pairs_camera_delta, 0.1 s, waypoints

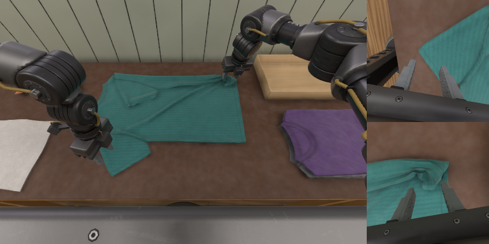R 216 -210 779, 0 27 96, 99 -10 3, 49. L -248 102 537, -2 64 77, 23 -74 63, 45. Base. Head 0 57. Camera 615, 0 -54 -84

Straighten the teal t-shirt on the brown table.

R: position x=+0 y=+10 z=+16 rotation rx=+0.0 ry=+0.4 rz=+1.5 | L: position x=+0 y=+20 z=+2 rotation rx=-0.2 ry=-0.1 rz=-0.6 | base forward=+1 left=+0 turn_left=+0.0 | head pan=+0.0 tilt=-0.5
